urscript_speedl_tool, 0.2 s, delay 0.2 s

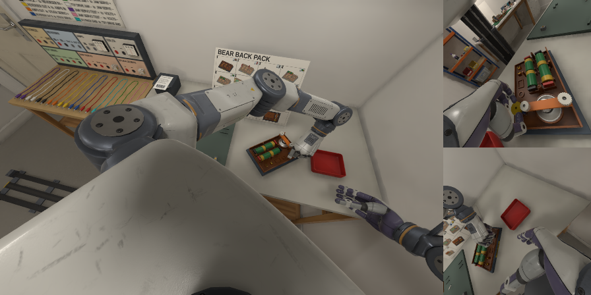R 381 484 101, -74 41 53, 66 60 45, 96, tips 15 -12 123, 21 106 124, 4 106 125, -13 107 122, -28 104 102. L 322 595 307, 0 100 3, 70 -2 72, 12, tips 18 -28 107, 17 -65 108, 6 -45 63, -10 -43 56, -22 -42 51. Base. Head 47 60. Camera 630, 0 87 49, 100 0 0

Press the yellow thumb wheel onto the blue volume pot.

speedl(in_tool([0.000, 0.000, 0.000, 0.00, 0.00, 0.00]), a=5) # right
rq_move(0) # right
set_thumb([0.000, 0.000, 0.000]) # right
set_index([0.000, 0.000, 0.000]) # right
set_middle([0.000, 0.000, 0.000]) # right
set_ring([0.000, 0.000, 0.000]) # right
set_little([0.000, 0.000, 0.000]) # right
speedl(in_tool([-0.001, 0.000, -0.020, 0.00, 0.00, 0.00]), a=5) # left
rq_move(255) # left
set_thumb([0.000, 0.000, 0.000]) # left
set_index([0.000, 0.000, 0.000]) # left
set_middle([0.000, 0.000, 0.000]) # left
set_ring([0.000, 0.000, 0.000]) # left
set_little([0.000, 0.000, 0.000]) # left
set_base([0.000, 0.000, 0.00])
set_head([0.00, 0.00])
